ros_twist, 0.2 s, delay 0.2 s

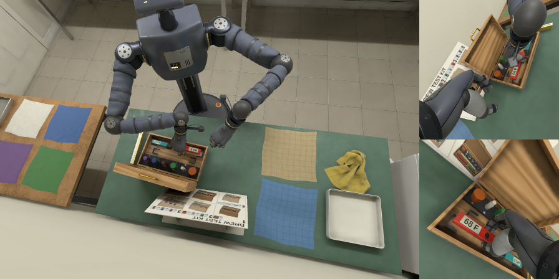R 467 -105 868, -15 -2 -99, 85 -51 -12, 23, tips 15 27 124, 24 65 125, 6 65 125, -10 42 56, -22 41 51. L 537 88 1027, 0 0 -100, -36 93 0, 32, tips 15 -23 124, 23 -70 126, 6 -70 125, -10 -40 66, -21 -39 60. Base. Camera 887 46 1960, -36 0 -93, 24 97 -10

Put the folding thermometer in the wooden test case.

right_twist: {linear: {x: -0.002, y: 0.003, z: -0.036}, angular: {x: 0.00, y: 0.00, z: 0.00}}
right_gripper: {position: 0.008}
right_thumb: {thumb_x: 0.000, thumb_y: 0.000, thumb_z: 0.000}
right_index: {index_x: 0.000, index_y: 0.000, index_z: 0.000}
right_middle: {middle_x: 0.000, middle_y: 0.000, middle_z: 0.000}
right_ring: {ring_x: 0.000, ring_y: 0.000, ring_z: 0.000}
right_little: {little_x: 0.000, little_y: 0.000, little_z: 0.000}
left_twist: {linear: {x: 0.000, y: 0.000, z: 0.000}, angular: {x: 0.00, y: 0.00, z: 0.00}}
left_gripper: {position: 0.032}
left_thumb: {thumb_x: 0.000, thumb_y: 0.000, thumb_z: 0.000}
left_index: {index_x: 0.000, index_y: 0.000, index_z: 0.000}
left_middle: {middle_x: 0.000, middle_y: 0.000, middle_z: 0.000}
left_ring: {ring_x: 0.000, ring_y: 0.000, ring_z: 0.000}
left_little: {little_x: 0.000, little_y: 0.000, little_z: 0.000}
cmd_vel: {linear: {x: 0.000, y: 0.000}, angular: {z: 0.00}}
